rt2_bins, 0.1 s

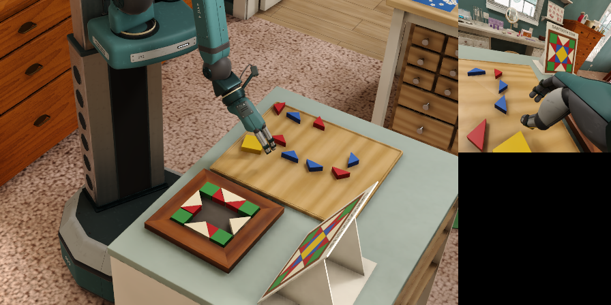R 532 154 77, 17 39 -91, 97 -20 9, 40, tips 15 19 124, 24 75 125, 6 75 125. Base. Camera 1789 -756 1352, -64 41 -65, 51 86 4

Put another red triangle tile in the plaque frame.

0 120 143 124 134 130 129 147 128 128 128 128 128 128 128 128 128 128 128 128
